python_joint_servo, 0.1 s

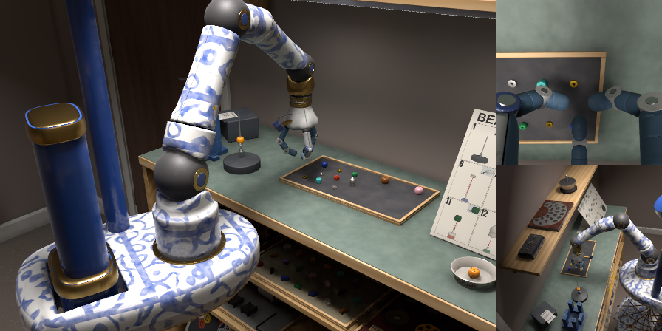R joints -30 28 -2 100 1 52 -53, 472 219 73, 0 0 -100, 18 98 0, 24, tips 0 -21 132, 17 10 132, -16 10 133. Torso joints 553. Base. Camera -231 -987 694, 37 83 -42, 90 -43 -5
arm.servo_j([-0.518, 0.484, -0.037, 1.747, 0.021, 0.914, -0.918])
arm.gripper.move(0.024)
arm.move_thumb(0.000, -0.021, 0.132)
arm.move_index(0.017, 0.010, 0.132)
arm.move_middle(-0.016, 0.010, 0.133)
torso.move(0.553)
base.move(0.000, 0.000, 0.000)

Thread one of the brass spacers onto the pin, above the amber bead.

arm.servo_j([-0.501, 0.517, -0.037, 1.765, 0.020, 0.860, -0.934])
arm.gripper.move(0.023)
arm.move_thumb(0.000, -0.021, 0.133)
arm.move_index(0.016, 0.009, 0.132)
arm.move_middle(-0.015, 0.009, 0.133)
